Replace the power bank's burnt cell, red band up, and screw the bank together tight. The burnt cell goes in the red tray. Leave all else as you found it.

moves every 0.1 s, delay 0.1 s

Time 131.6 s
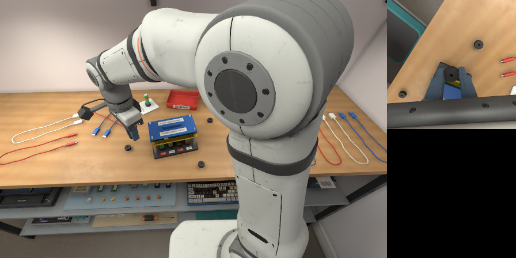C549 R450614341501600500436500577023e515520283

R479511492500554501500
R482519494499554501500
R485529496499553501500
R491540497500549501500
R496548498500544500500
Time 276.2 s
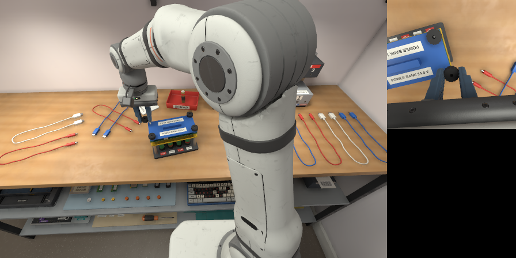C549 R459614360500600500401500483023e513523292

R506500503500482500500
hold
R500500500
hold
hold
hold
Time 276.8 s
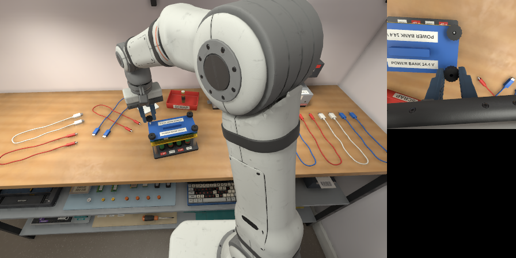C549 R461614361500600500408500462023e515523292

R498503505
R496506510
R497507508
R499507503
R500506500
R500507500
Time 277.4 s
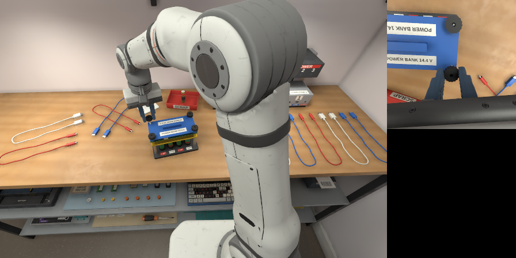C549 R460617363500600500408500462023e513524295

R500507500
R500506499
R500505500
hold
R500500500
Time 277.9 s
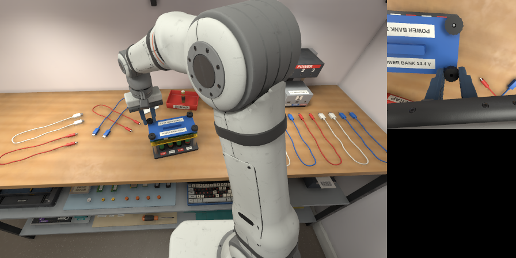C549 R460620363500600500408500462023e512525296

hold
R500500500501504500500
R500500500500524500500
R500501499500547501500
R500501499500559501500
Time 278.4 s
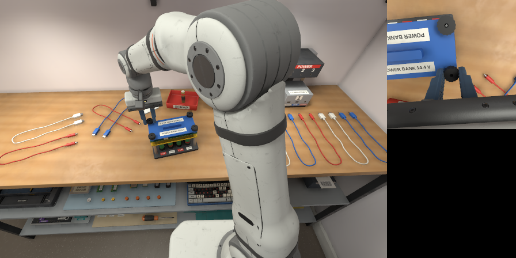C549 R460620363500600500401500484023e512525295

R500501499500561501500
R500501499500561501500
R499501499500561501500
R499501499499562501500
R499501499499562501500
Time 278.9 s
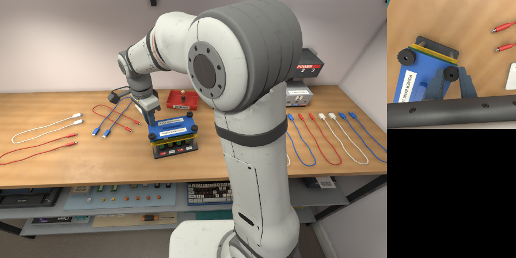C549 R461620363500600501442500581023e512524295

R498501500500561501500
R498501500500561501500
R498501500500561501500
R498501501500562501500
R498501501500562502500
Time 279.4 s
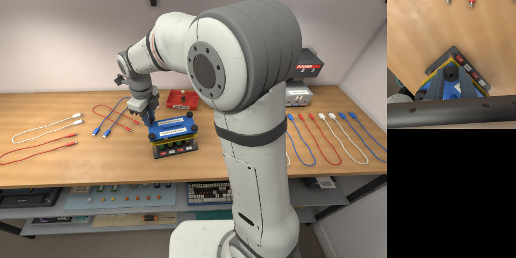C549 R461620363501600500548499588023e512524295

R499501501500561502500
R499501501500561501500
R499501502500562501500
R499501502500562501500
R500501502500561501500
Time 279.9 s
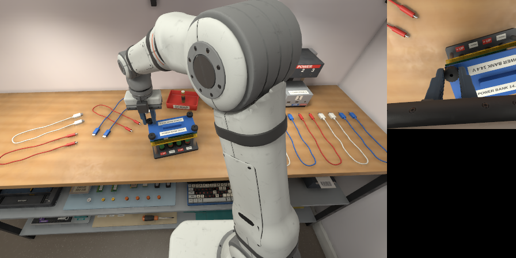C549 R460620363500600500599500483023e512524296

R500501502500561501500
R500501502500561501500
R501501502500562501500
R501501501500562501500
R501501501500562500500
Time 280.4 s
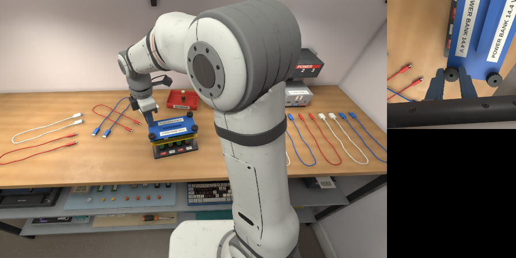C549 R460620363500600500539500408023e512524296

R501501501500557500510
R501500501500535500500
R501499500500507500500
R500499500500476500500
R500499500500452500500
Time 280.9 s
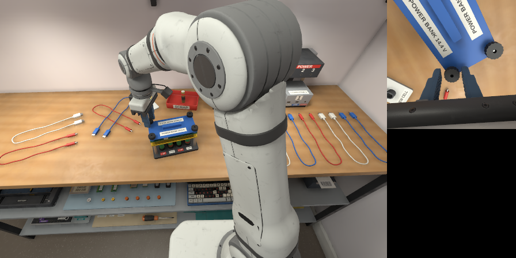C549 R460620363500600500490500400033e512524295

R500500500501441499500
R500500500501439499500
R500500499500439500500
R500500500500439500500
R500499500500440500500
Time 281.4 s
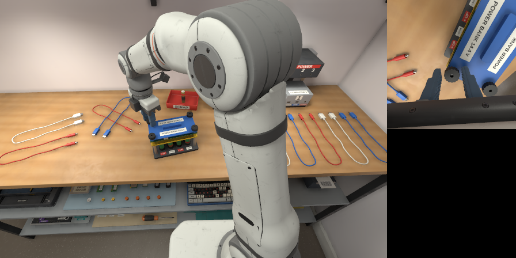C549 R460620363500600500577500437033e512524295

R500499500500440499500
R500500500500439499500
R500500500500439500500
R500500500500439500500
R501500500501439500500
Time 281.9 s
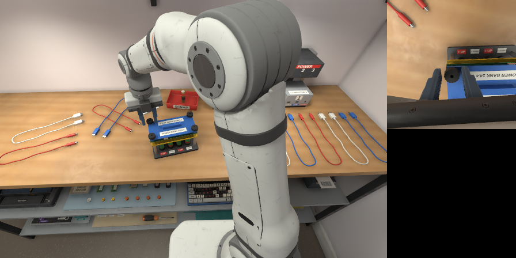C549 R460620363500600500586500551033e512525295

R500500500501439499500
R500499500501439499500
R500500500500439500500
R500500500500440500500
R500500500500440499500
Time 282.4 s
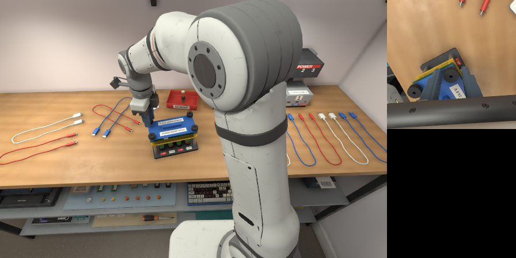C549 R460620363500600500504500600033e512524295

R500500500501439499500
R500500500500439500500
R500499499500439500500
R500500500500439500500
R500500500501439500500
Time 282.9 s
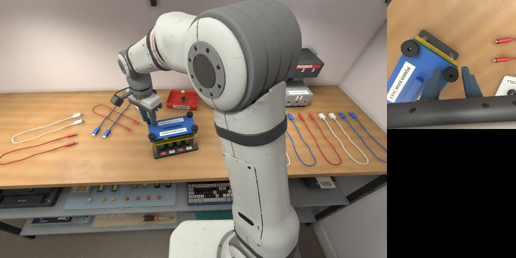C549 R460620363500600500412500548033e512524295

R500500500501439500500
R500500500501443499486
R500500500500463499500
R500500500500484500500
hold
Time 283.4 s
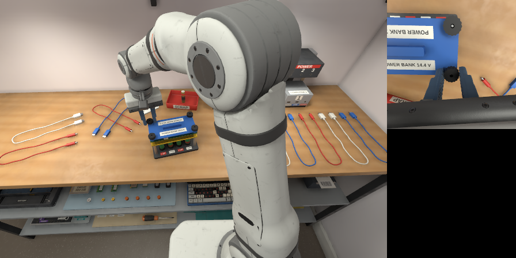C549 R460620363500600500408500462024e512524295

R500499500500499500500
R500499500500500500494
hold
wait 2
R500499500500525500500
R500500500500550501500
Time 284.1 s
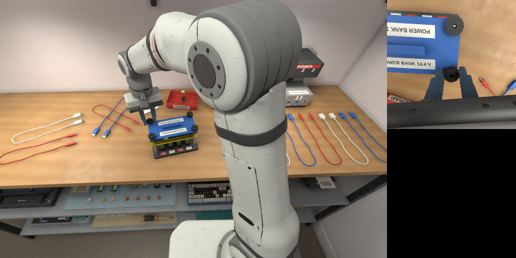C549 R460620363500600500407500464024e512524295

R500500500500560501500
R500500500499561501500
R500500500499562501500
R499500500500562501500
R499500500500561500500
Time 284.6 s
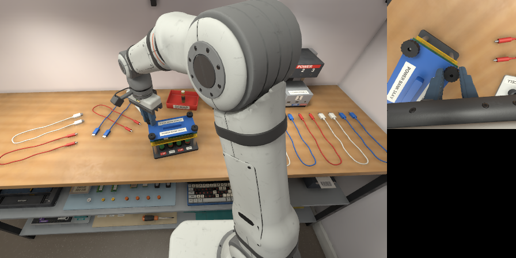C549 R460620363500600500434500575024e512524295

R499500500500561501500
R499500500500561501500
R499500500500562501500
R499500500500562501500
R499500501500561501500
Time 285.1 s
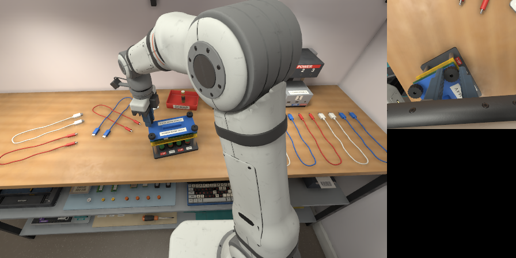C549 R461620363500600500538500592024e512524295

R499500501500561501500
R499500501500561501500
R499500501500562501500
R499500501500562501500
R500500501500561501500
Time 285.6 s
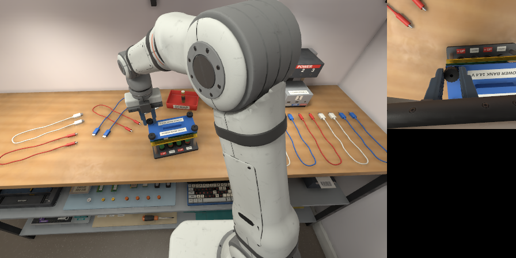C549 R460620363501600500599499517024e512524295

R500500501500561501500
R500500501500562501500
R500500501500562501500
R500500501500561501500
R500500501501561501500
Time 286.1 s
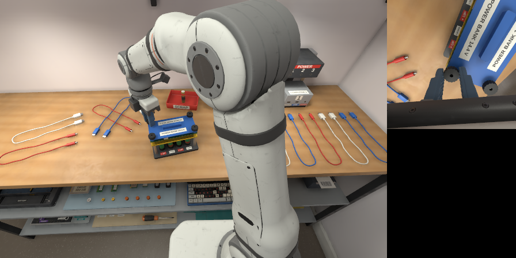C549 R460620363500600499549499413024e512525296

R500500501501562501500
R500500501500557500510
R501500501500535500509
R500500500501508500500
R500499500501476500500
